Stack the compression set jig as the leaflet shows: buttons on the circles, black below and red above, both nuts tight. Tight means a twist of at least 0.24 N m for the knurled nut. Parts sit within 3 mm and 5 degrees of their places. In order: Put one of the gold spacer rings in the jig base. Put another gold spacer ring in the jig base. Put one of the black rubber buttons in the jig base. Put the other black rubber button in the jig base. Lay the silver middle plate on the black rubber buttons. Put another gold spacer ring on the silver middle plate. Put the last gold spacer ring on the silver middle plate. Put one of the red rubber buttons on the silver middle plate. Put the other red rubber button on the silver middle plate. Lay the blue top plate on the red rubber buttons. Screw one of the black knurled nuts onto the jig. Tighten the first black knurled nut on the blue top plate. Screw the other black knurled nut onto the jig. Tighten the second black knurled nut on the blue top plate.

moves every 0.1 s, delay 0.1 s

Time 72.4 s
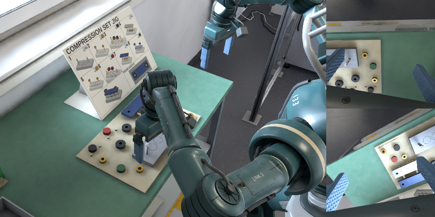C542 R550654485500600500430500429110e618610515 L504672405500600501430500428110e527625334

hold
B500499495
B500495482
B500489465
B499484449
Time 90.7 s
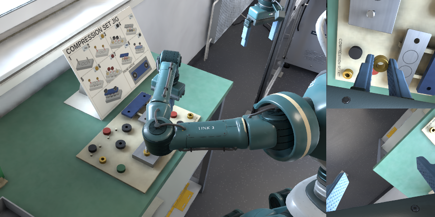C542 R591654516500600500410500457110e665611521 L513708485500600500413500550023e506667410

L496492472
L495498467
L496504471
L497507479
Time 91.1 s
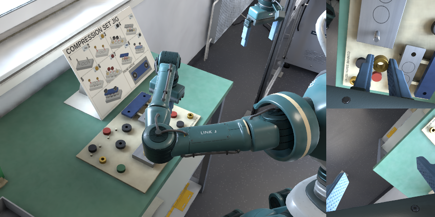C542 R591654516500600500410500457110e665611521 L512706473500600500413499550023e507663398

L499506489
L500503496
hold
hold
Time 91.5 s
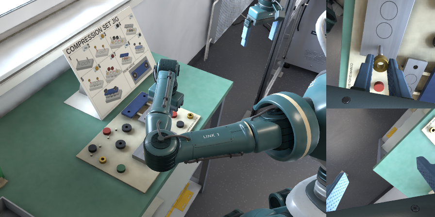C542 R591654516500600500410500457110e665611521 L512708469500600500414500550023e507662394

hold
L500503500
L500506499
L500508499
L500509500
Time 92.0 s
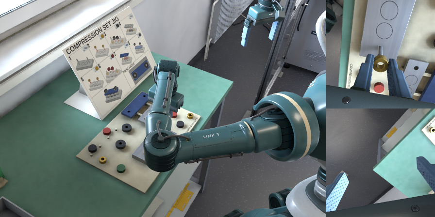C542 R591654516500600500410500457110e665611521 L512709469500600500413500550023e507662394

L501517500
L501526500
L500529499
L500526500
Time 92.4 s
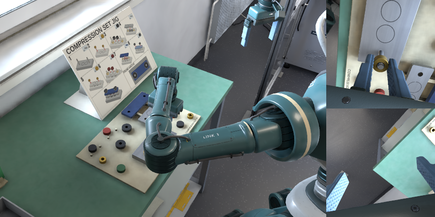C542 R591654516500600500410500457110e665611521 L512718469500600500413500550023e508664394

L500516500
L500507500500500500515
L500502500
hold
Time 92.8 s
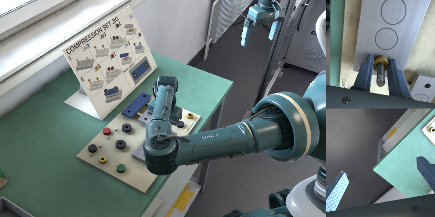C542 R591654516500600500410500457110e665611520 L512723469500600500414500550023e508664394

hold
hold
hold
L500487500
L500475500
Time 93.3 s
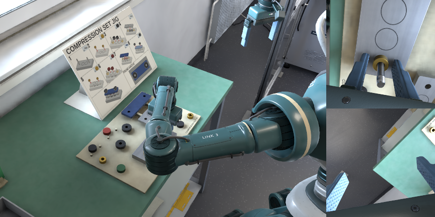C542 R591654516500600500410500457110e665611521 L512723469500600500414500550038e508664394

L501467502
L503466504
L508471509e497496511
L514480514500500500505
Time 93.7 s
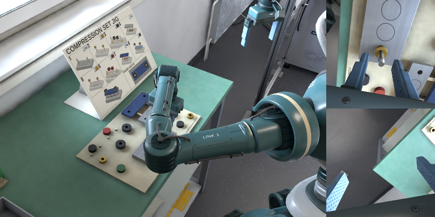C542 R591654516500600500410500457110e665611520 L513710470500600500413500550038e507662396

L521490521
L525497525
L525505524
L522511521
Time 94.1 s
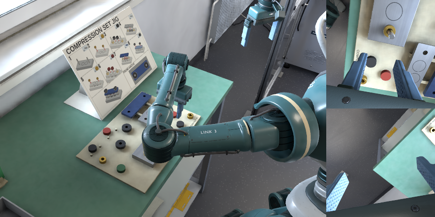C542 R591654516500600500410500457110e665611520 L521706479500600500414500550043e506665408

L517519517
L512525512
L507527507
L504523503
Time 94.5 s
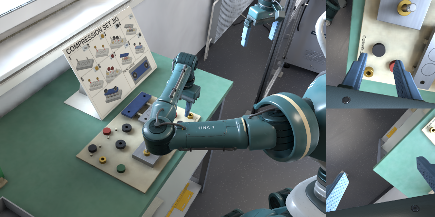C542 R591654516500600500410500457110e665611520 L528714485500600500413500550043e507670414

L502514501
hold
hold
hold
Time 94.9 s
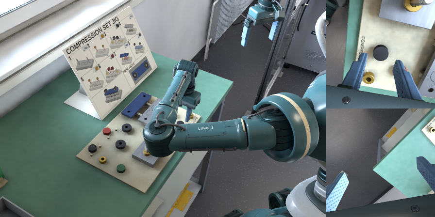C542 R591654516500600500410500457110e665611520 L528719486500600500413500550043e507671414

L500511499
L499522499
L499525499
L500520500500500500478
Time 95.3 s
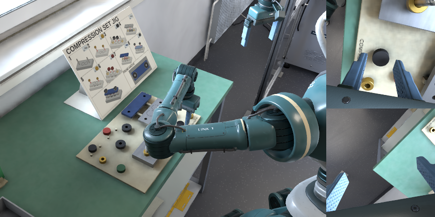C542 R591654516500600500410500457110e665611520 L528726486500600500413500550043e507673413

hold
L500503500
hold
hold
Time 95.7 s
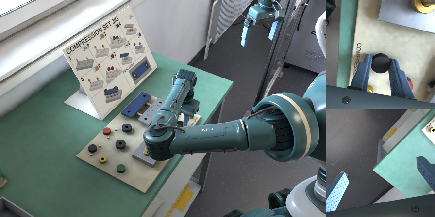C542 R591654516500600500410500457110e665611520 L528729486500600500413500550027e508674413

hold
hold
L500500500500500500490
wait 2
L500486500
L499471499
L497461497
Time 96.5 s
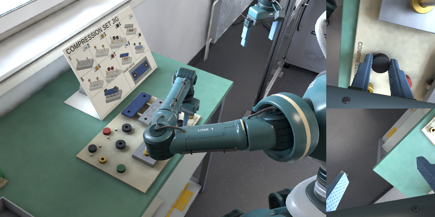C542 R591654516500600500410500457110e665611520 L528723485500600500413500550027e507673413

L494461494
L490465490
L487472485
L484481481
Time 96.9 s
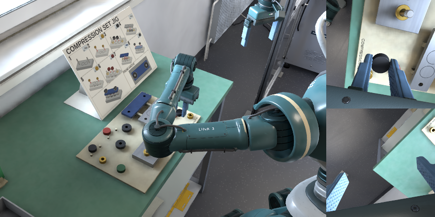C542 R591654516500600500410500457110e665611520 L525710482500600500413500550027e506668411

L480487477
L475493473
L472498469
L472503469
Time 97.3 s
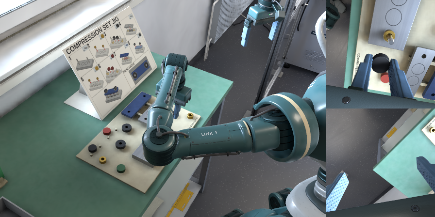C542 R591654516500600500410500457110e665611520 L516705472500600500414500550027e506664400

L477509473
L484519481
L490527488
L495529495
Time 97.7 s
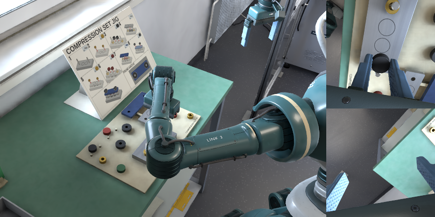C542 R591654516500600500410500457110e665611520 L508712461500600500414500550027e509659386

L498527498
L500517500
hold
L500501500
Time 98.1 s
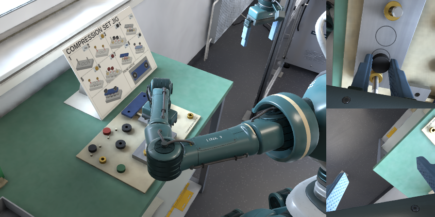C542 R591654516500600500410500457110e665611520 L507720461500600500413500550027e509659386

L500500500
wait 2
L500505500
L500510500
L500510500
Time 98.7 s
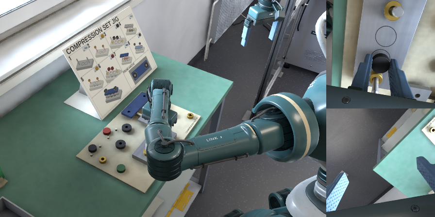C542 R591654516500600500410500457110e665611520 L507722461500600500413500550027e509660386

L500505500500500500516
hold
hold
hold
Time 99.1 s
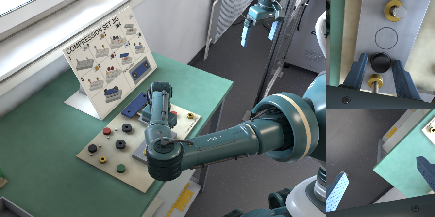C542 R591654516500600500410500457110e665611520 L507723461500600500413500550043e509660386

hold
hold
L500486500
L500471501
L497463501
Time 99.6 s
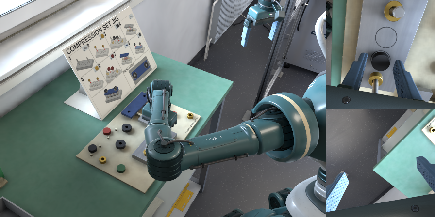C542 R591654516500600500410500457110e665611520 L507718461500600500413500550043e509659386

L492466499
L482474497
L472483496
L459492495
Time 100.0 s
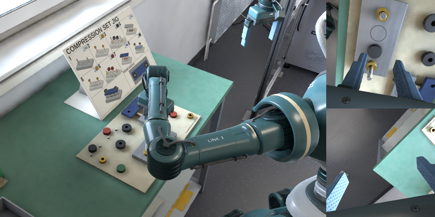C542 R591654516500600500410500457110e665611520 L500706460500600500413500550043e509658385

L449498493
L443501492e497500506
L441501491
L443502492
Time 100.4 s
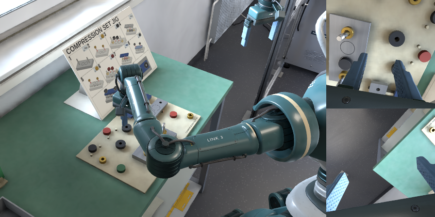C542 R591654516500600500410499457110e665611520 L478705456501600500413500550043e509658388

L448506493
L454510494
L459513494
L467517496
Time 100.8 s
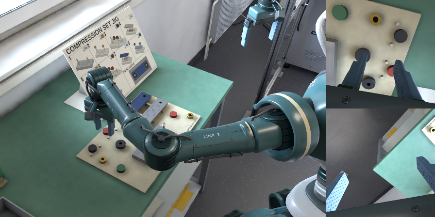C542 R591654516500600500410500457110e665611521 L458709453501600500413501550043e507662397

L475521497
L484523498
L491522498
L497514500
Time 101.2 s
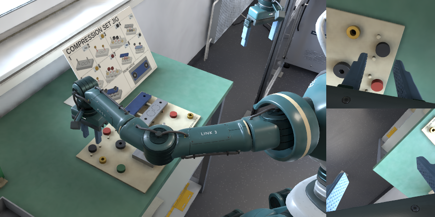C542 R591654516500600500410500457110e665611520 L451718452500600500414500550043e506665402

L499505500
hold
hold
L500511500
L499522500
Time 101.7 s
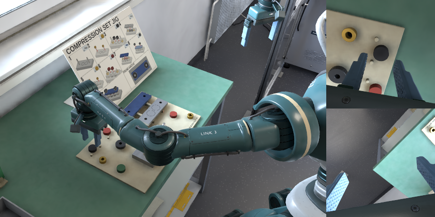C542 R591654516500600500410500457110e665611520 L450720452500600500413500550043e506665402

L500525500
L500519500500500500478
L500510500
hold
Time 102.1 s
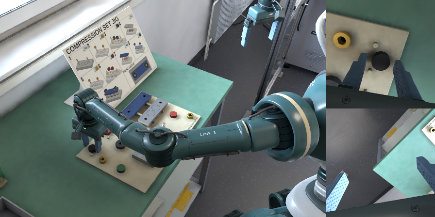C542 R591654516500600500410500457110e665611520 L450729452500600500413500550036e507668403

hold
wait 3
L500499500500500500490
hold
hold
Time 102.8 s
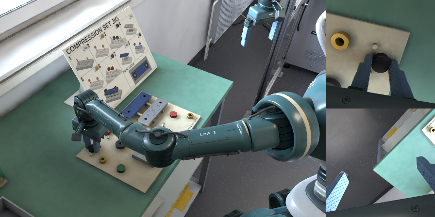C542 R591654516500600500410500457110e665611520 L450729452500600500413500550027e507668403

hold
L500487500
L501474500
L504466500
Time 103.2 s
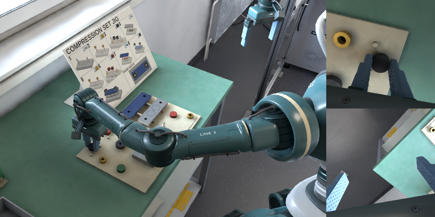C542 R590654516500600500410500457110e665611520 L450724452500600500413500550027e507666402

L508465500
L512468500
L518473501
L524478501
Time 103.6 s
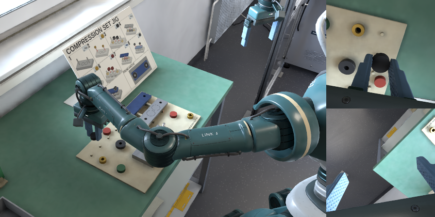C542 R591654516500600500410500457110e665611520 L455710452500600500413500550027e507662397

L529483500
L534489499
L539494500
L546498501
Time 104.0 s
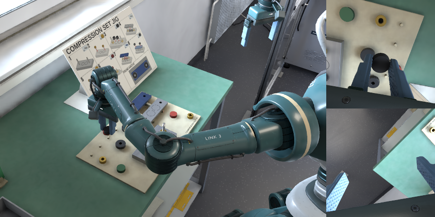C542 R591654516500600500410500457110e665611520 L469705452499600500413499550027e508659389

L552500501
L555500500
L553501500
L545505500
